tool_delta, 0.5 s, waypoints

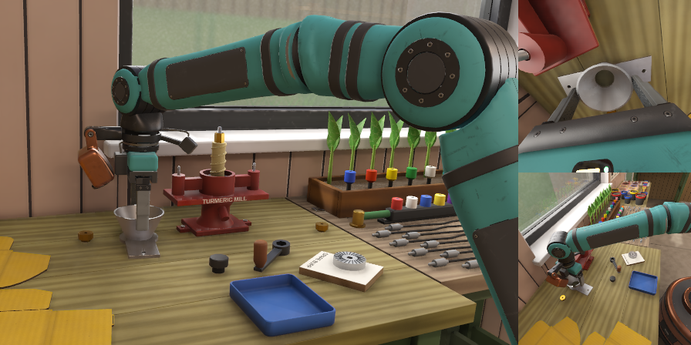R -196 324 987, 0 100 0, 30 0 -95, 93. Camera 372, 2 23 97, 100 -7 0

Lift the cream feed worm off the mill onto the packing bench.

R500500475500500500517
